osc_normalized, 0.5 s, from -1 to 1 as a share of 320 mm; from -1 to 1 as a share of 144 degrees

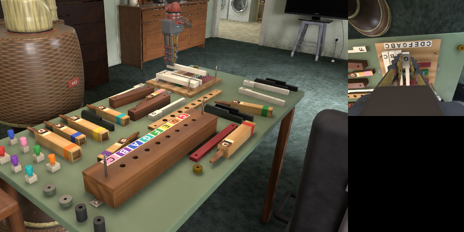R 476 347 97, 0 0 -100, 29 96 0, 21. Base. Camera 937 -888 468, -30 84 -44, 94 35 3

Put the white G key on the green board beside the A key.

[0.000, -0.004, -0.057, -0.001, 0.001, 0.003, 0.82, 0.000, 0.000, 0.000]
